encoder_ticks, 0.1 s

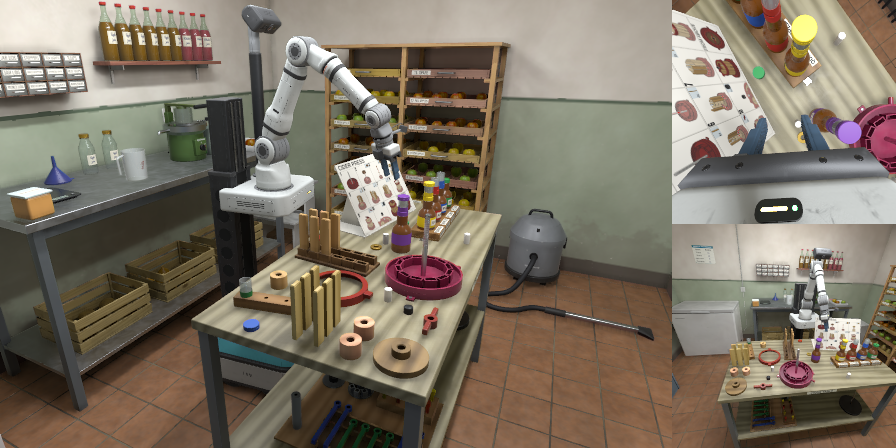R joints 11 19 111 23 44 102, 568 -40 254, 20 24 -95, 77 -64 0, 48. Torso joints 518. Base. Camera 902 -1566 647, -32 88 -35, 94 34 0
2178,2264,3312,2315,2545,3210,48,518,0,0,2048

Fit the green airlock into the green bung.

2253,2261,3328,2308,2559,3135,48,518,0,0,2048
